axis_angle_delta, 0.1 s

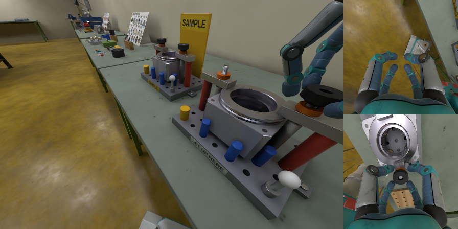R 317 -103 968, 0 0 -100, -10 -100 0, 43, tips 0 -28 123, 28 0 123, 0 28 123, -28 0 123. L 313 444 1109, 1 0 -100, 88 -47 0, 24, tips 0 19 123, 19 0 123, 0 -19 123, -19 0 124. Base. Camera 157 26 1034, 71 23 -66, 31 -95 0

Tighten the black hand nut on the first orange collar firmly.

right position: 0.0 0.0 0.0; rotation: -0.02 0.03 -1.00 0.6; gripper: 4.2; thumb: 0.0 0.2 0.0; index: -0.2 0.0 0.0; middle: 0.0 -0.2 0.0; ring: 0.2 0.0 0.0
left position: 0.0 0.0 0.0; gripper: 2.5; thumb: 0.0 0.0 0.0; index: 0.0 0.0 0.0; middle: 0.0 0.0 0.0; ring: 0.0 0.0 0.0
base: 0.0 0.0 0.0
